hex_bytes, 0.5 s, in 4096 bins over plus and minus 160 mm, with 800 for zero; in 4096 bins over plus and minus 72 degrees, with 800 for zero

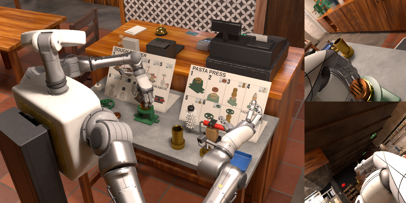R 243 727 982, 9 -2 100, 90 -43 -9, 104, tips 9 -10 133, 25 112 135, 7 113 135, -11 113 131. L -107 1070 1567, 0 100 -3, -50 3 87, 41, tips 14 -22 134, 26 -79 135, 7 -78 135, -11 -47 60. Base. Camera 1174, -4 56 83, 100 6 0

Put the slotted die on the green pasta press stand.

80080080080080080000080080080080080080080080080080080080080980181A8028007F891B80891A83580F77080E7FE777821800800800800800800
